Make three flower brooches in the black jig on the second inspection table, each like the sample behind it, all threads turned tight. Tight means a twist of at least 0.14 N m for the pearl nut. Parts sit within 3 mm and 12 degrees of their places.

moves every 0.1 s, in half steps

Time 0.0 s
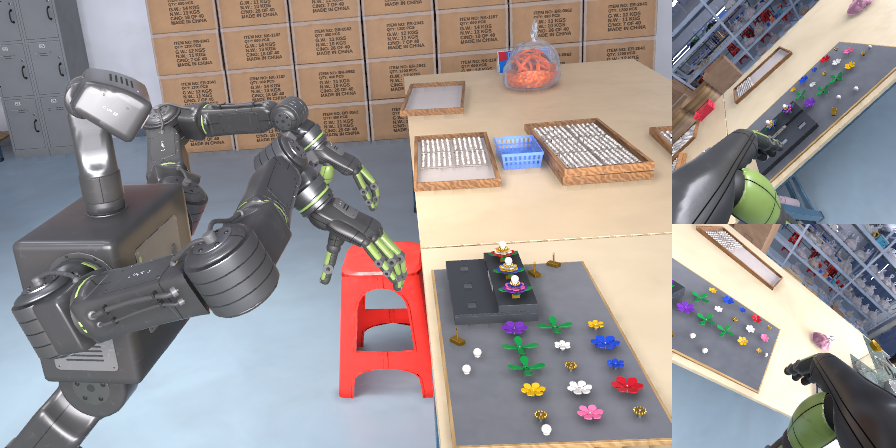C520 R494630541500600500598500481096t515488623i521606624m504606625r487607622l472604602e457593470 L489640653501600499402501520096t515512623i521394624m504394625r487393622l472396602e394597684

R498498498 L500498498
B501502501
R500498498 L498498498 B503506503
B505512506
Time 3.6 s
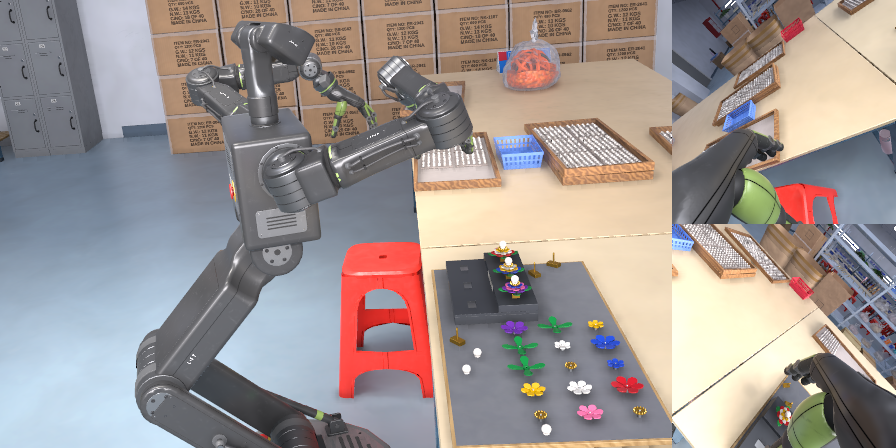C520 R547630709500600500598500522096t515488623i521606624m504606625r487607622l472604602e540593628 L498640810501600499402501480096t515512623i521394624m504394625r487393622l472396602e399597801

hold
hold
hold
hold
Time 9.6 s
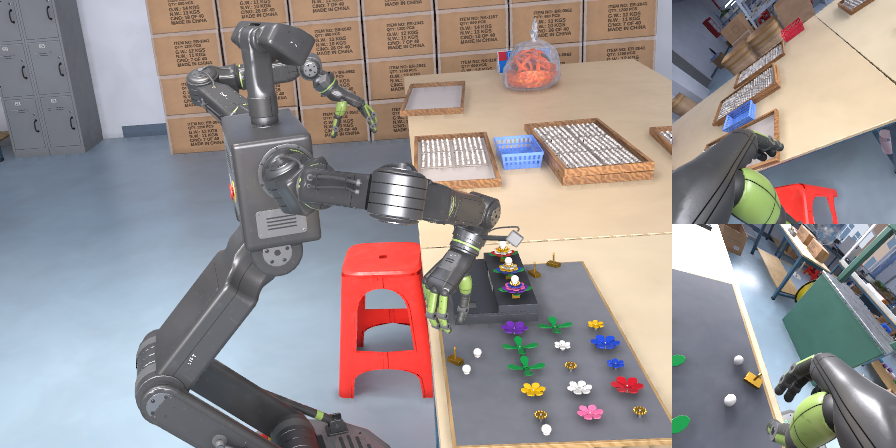C520 R537686600500600501423500436028t515525624i524569625m506568625r490540566l478539560e512608568 L498640810501600499402501480096t515512623i521394624m504394625r487393622l472396602e399597801

R491504451500498500500
R493506467
R498504484498498498500
R500500498
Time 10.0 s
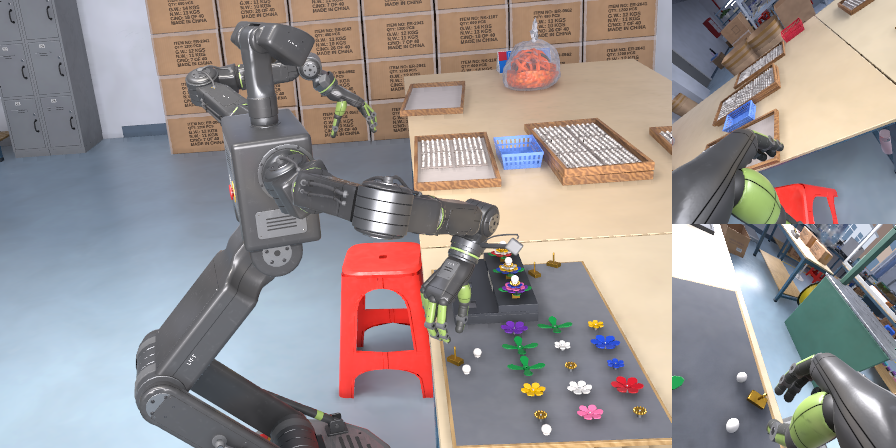C520 R536687594501600500424501435028t515525624i524569625m506568625r490540566l478539560e506612564 L498639810501600499402501480096t515512623i521394624m504394625r487393622l472396602e399597801

hold
hold
hold
R504512485
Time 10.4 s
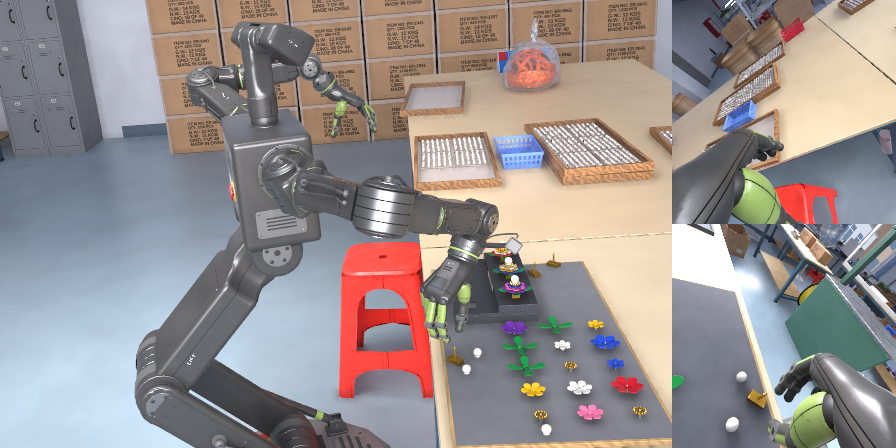C520 R536687594501600500424500435028t515525624i524569625m506568625r490540566l478539560e506612564 L498639810501600499402501480096t515512623i521394624m504394625r487393622l472396602e399597801

R504526471500500502500
R504534471e491522491
R503534479e495520495
R500534488e505508503
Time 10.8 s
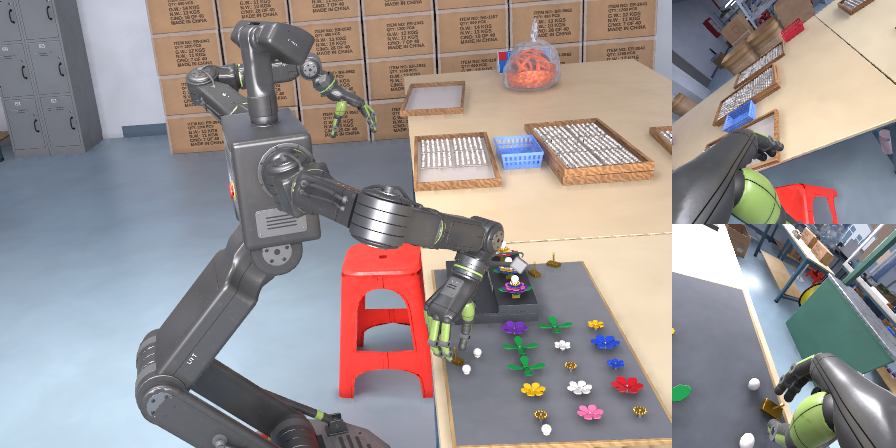C520 R536694589499600500424500435028t515525624i524569625m506568625r490540566l478539560e505615563 L498639810501600499402501480096t515512623i521394624m504394625r487393622l472396602e398597801

R501530496
R502516500
hold
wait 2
R500502500
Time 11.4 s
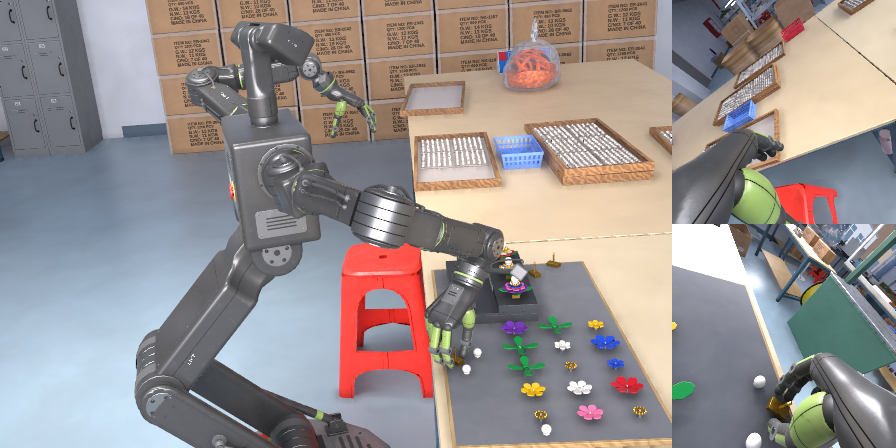C520 R536697589500600500424500435028t515526624i524568625m506568625r490540566l478539560e506616563 L498639810501600499402501480096t515512623i521394624m504394625r487393622l472396602e399597801

R500500500t500504500i500495500m500495500
hold
Rt500505500i500495500m500495500
Rt500505500i500496500m500496500
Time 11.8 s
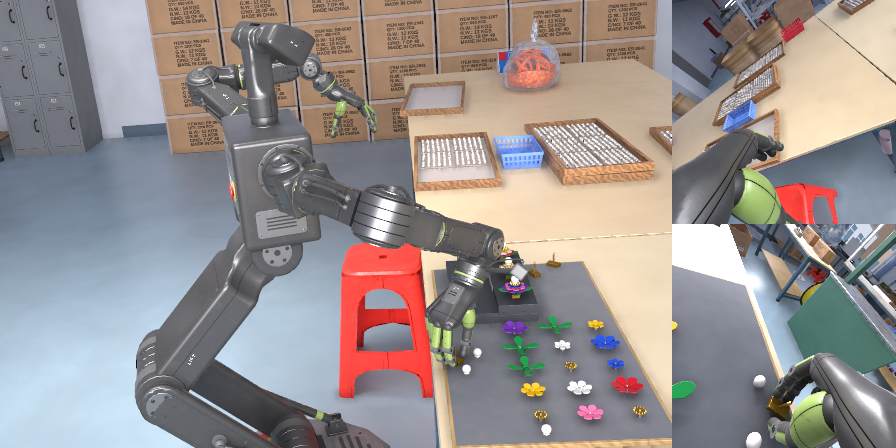C520 R537697589500600500424500435021t515527625i524563625m506563625r490540566l478539560e506616563 L498640810501600499402501480096t515512623i521394624m504394625r487393622l472396602e399597801

Rt500506500i500497500
Rt500504499m500498499r500500499
Rt500510498i499496499m500496499r500500497l501500498
Rt500505499i500499500m501500500r501500500l501500500
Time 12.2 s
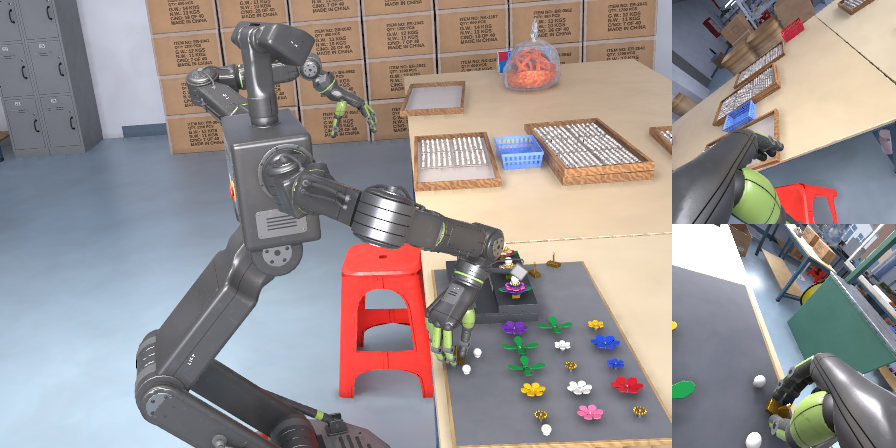C520 R537697589500600500424500435014t515531624i523560625m506560625r490540565l479539559e506616563 L498639810501600499402501480096t515512623i521394624m504394625r487393622l472396602e399597801

Rt500502499m500501500r500500501
Rt500505498i500498499m500499499r500501500l500500499
Rt501507498i500497499m500497499r500500497l500500497
Rm500497499
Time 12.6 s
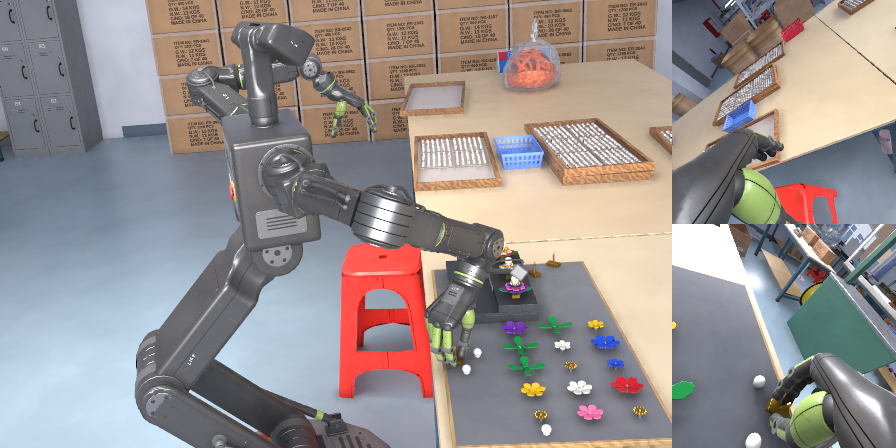C520 R536697589500600500424500435013t515532624i524560625m506560625r490541564l479539557e506616563 L498639810501600499402501480096t515512623i521394624m504394625r487393622l472396602e399597801

Rr500500497l501500497
R502498500i499497499r500500497
R502488500l501501498
R503476504500502500500r500500497l500501498
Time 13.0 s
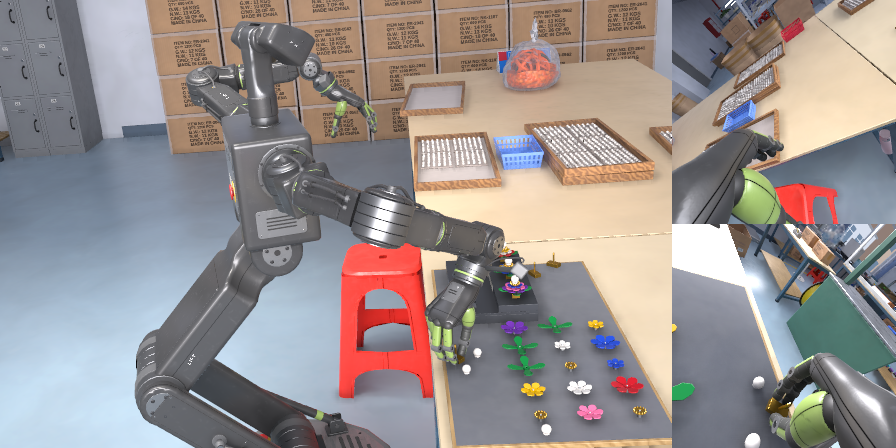C520 R537695589500600500424500435013t515532624i523560625m506560625r490540561l479540555e506615563 L498639810501600499402501480096t515512623i521394624m504394625r487393622l472396602e399597801

R508470525500512500500
R516468552500522500500
R525472575500530500500r499501498l500501499
R531480586500536500500
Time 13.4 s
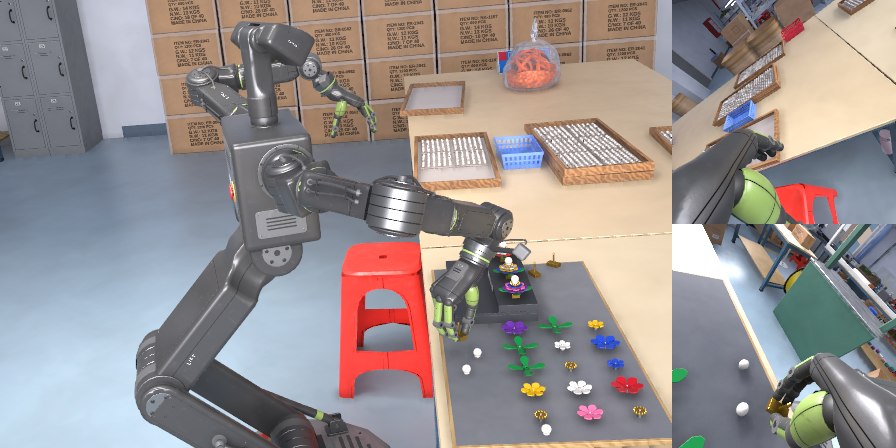C520 R540689601500600500413500450013t515532624i523560625m506560625r490541558l479541553e512613567 L498639810501600500402501480096t515512623i521394624m504394625r487393622l472396602e399597801

R532484592500538500500
R530486593500538500500
R530488593500538500500e550490553
R530490593502538500500e546492554
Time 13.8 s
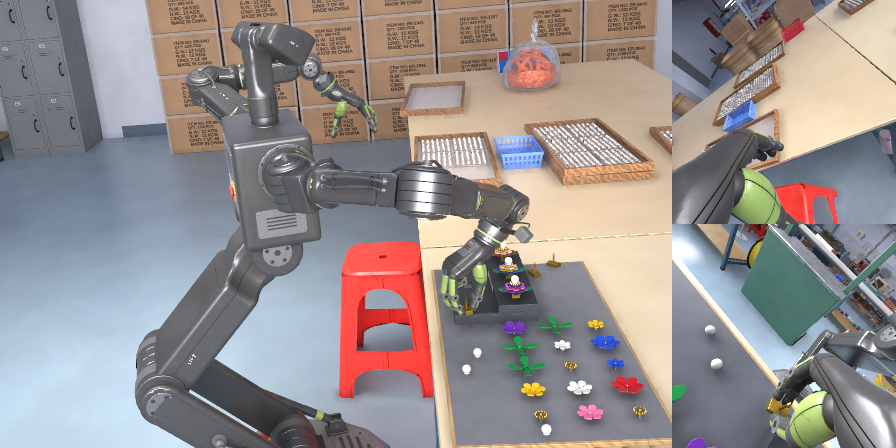C520 R547686622500600499403499477013t515532624i523560625m506560625r490541558l478541553e525611579 L498640810501600500402501480096t515512623i521394624m504394625r487393622l472396602e399597801

R532492590502538498500
R529496589502538498500
R523502575502532500500
R518506556502524500500
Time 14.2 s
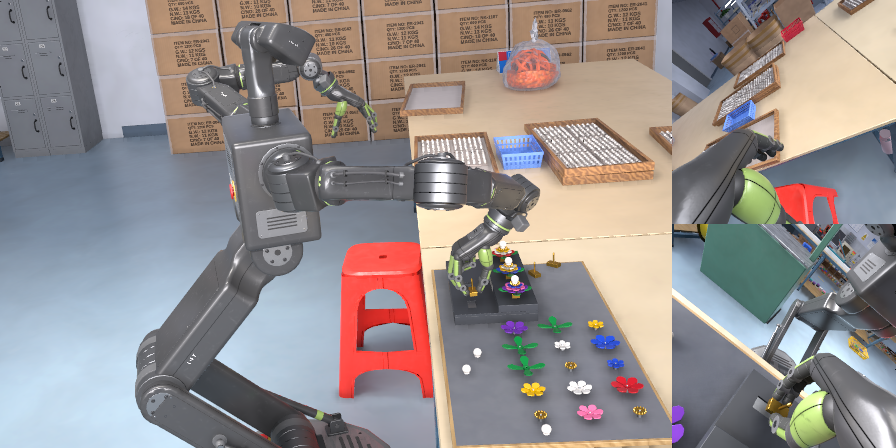C520 R553686640499600500400499502013t515532624i523560625m506560625r490541558l478541553e533612590 L498640810501600499402501480096t515512623i521394624m504394625r487393622l472396602e399597801

R510504529502514500500
R503500508
R500500498500500498500
hold
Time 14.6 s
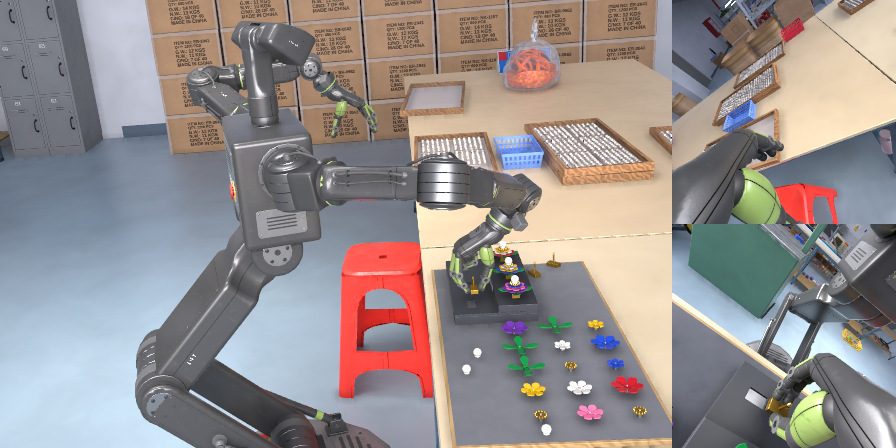C520 R553687643500600500400500507013t515532624i523560625m506560625r490541558l478541553e534613592 L498640810501600499402501480096t515512623i521394624m504394625r487393622l472396602e399597801

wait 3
R499498496
hold
hold
R500498498
hold
hold
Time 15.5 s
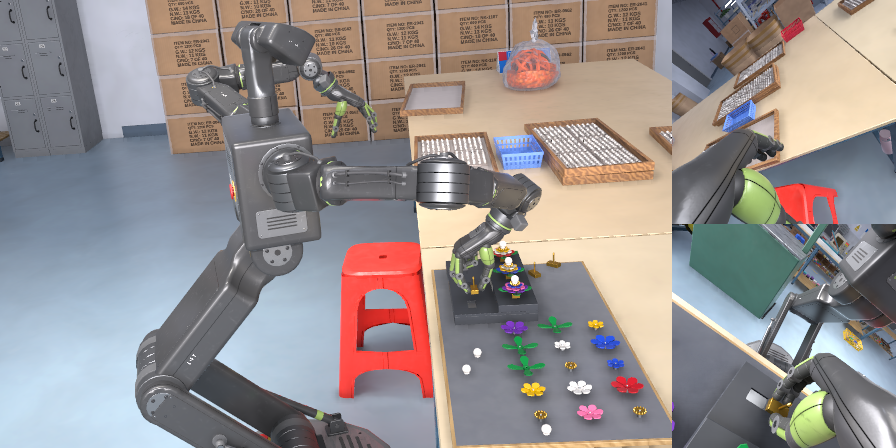C520 R553687642500600500400500506013t515532624i523560625m506560625r490541558l478541553e534612592 L498640810501600499402501480096t515512623i521394624m504394625r487393622l472396602e399597801

R493504483
R489508465502498500500
R489512467
R491512477500498500500
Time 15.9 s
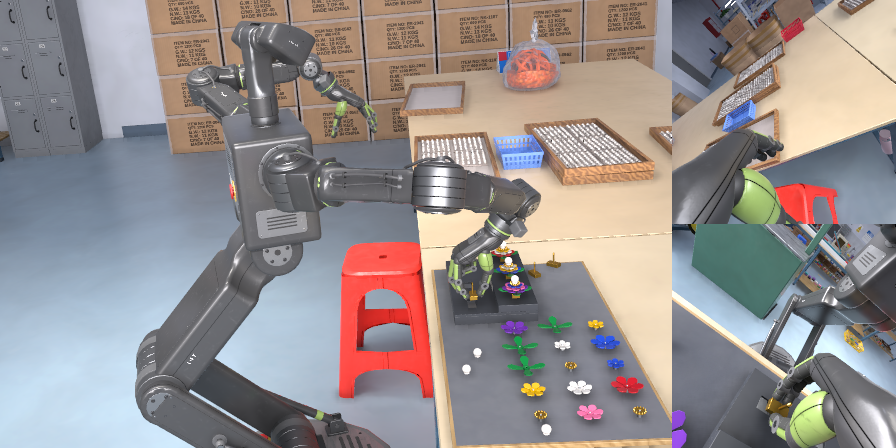C520 R552688637500600501400500506013t515532624i523560625m506560625r490541558l478541553e532613588 L498640810501600499402501480096t515512623i521394624m504394625r487393622l472396602e399597801

R494512489
R500510498
R500506500
R500504500t500505499m500497498r500501499
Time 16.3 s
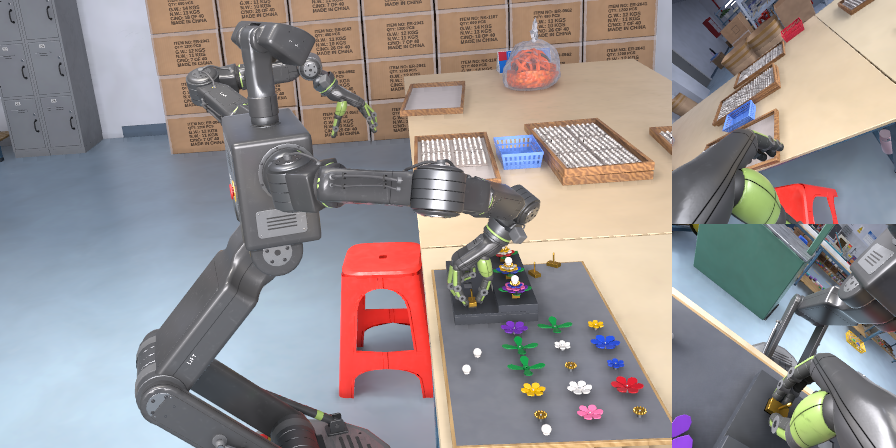C520 R551691636500600500400500505013t515532624i523560625m506560625r490541558l478541553e531614588 L498640810501600499402501480096t515512623i521394624m504394625r487393622l472396602e399597801

hold
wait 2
R500502498
R500504498
hold
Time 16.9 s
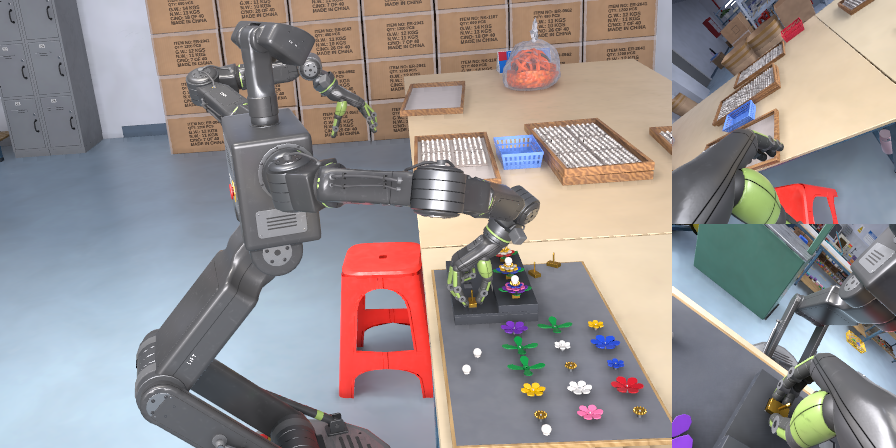C520 R551691636501600500400501505013t515532624i523559625m507560624r490542557l478541553e531614588 L498640810501600499402501480096t515512623i521394624m504394625r487393622l472396602e399597801

hold
R500502500500500502500
R498498500
hold
hold
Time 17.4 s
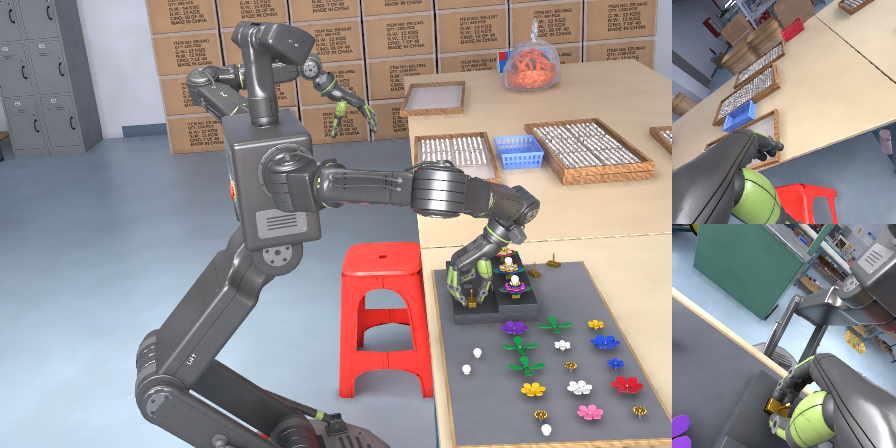C520 R551691636500600500400500505013t515532624i523559625m507559624r490542557l478541553e531614588 L498640810501600499402501480096t515512623i521394624m504394625r487393622l472396602e399597801

hold
Rt500503500i500499500m500499500
Rt500501500i500499500m500499500
Rt500498500i500502500m500502500
Rt500495500i500504500m500504500
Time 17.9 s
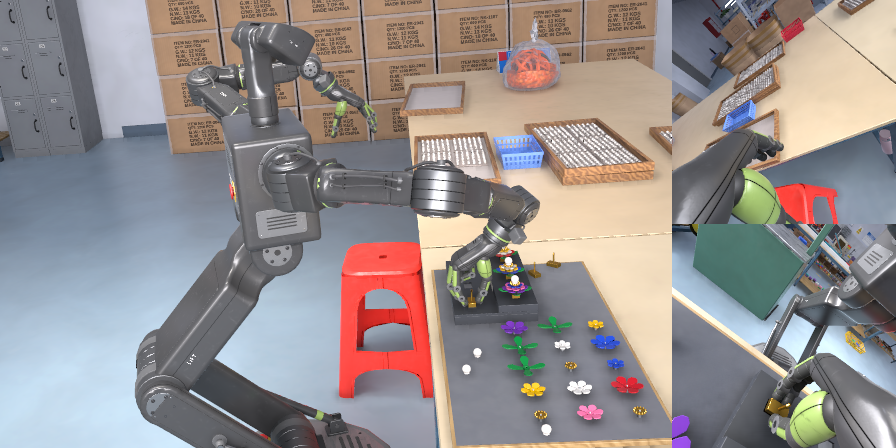C520 R551691636500600500400500505014t515531624i524560625m507560624r490542557l478541553e531614588 L498640810501600499402501480096t515512623i521394624m504394625r487393622l472396602e399597801

Rt500494500i500508500m500507500r500500502l500500502
Rt500494500m500506501
Rt500495500m500504501r500498506l501497503
Rr500499505l501498503
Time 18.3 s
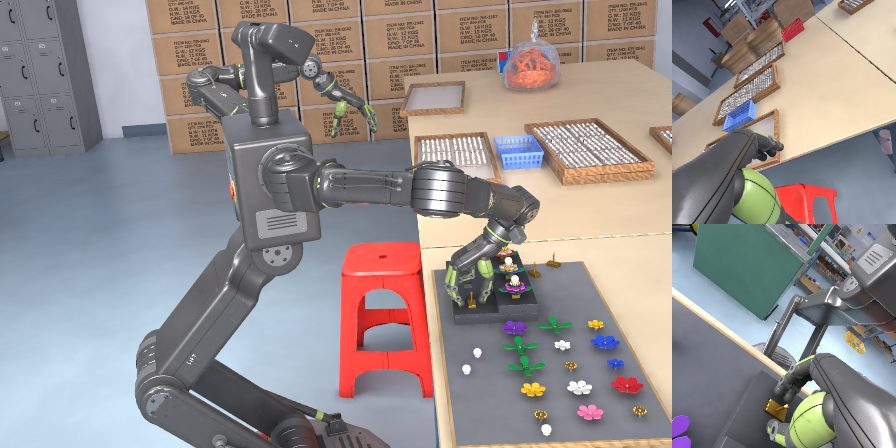C520 R551691636500600500400500505028t515525624i524568625m507567625r490541560l478541555e531614588 L498640810501600499402501480096t515512623i521394624m504394625r487393622l472396602e399597801

Rt500499500m500501500r500500504l500500503
Rt500501500r500500502l500500503
Rr500500502
hold
Rt500501500r500500501l501500501
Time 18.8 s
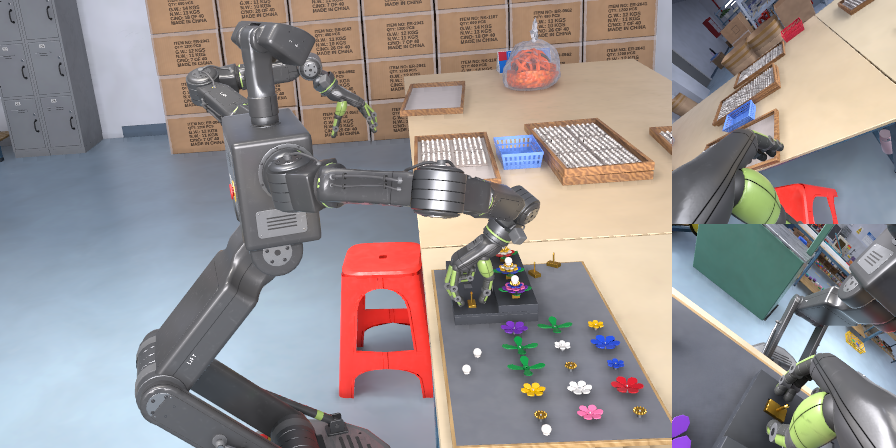C520 R551691636500600500400500505029t515524624i524568625m507568625r490541565l478539559e531614588 L498640810501600499402501480096t515512623i521394624m504394625r487393622l472396602e399597801

R500492498
R500480498t500501500
R500466500
R500458498e495476497
